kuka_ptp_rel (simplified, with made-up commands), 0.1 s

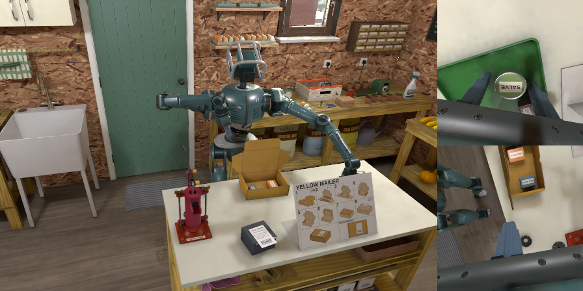R joints 121 56 -94 125 -62 82 -24, 346 -148 321, 7 27 -96, 99 5 9, 0. L joints 82 42 -114 37 110 -68 -118, 568 473 22, 0 0 -100, 94 -35 0, 66. Torso joints 460. Base. Camera 1770 -471 1090, -85 16 -50, 17 98 3

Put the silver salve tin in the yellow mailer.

L: PTP_REL {A1 0.08, A2 0.10, A3 0.01, A4 0.15, A5 0.00, A6 -0.09, A7 0.03}
L: GRIP(61.0)
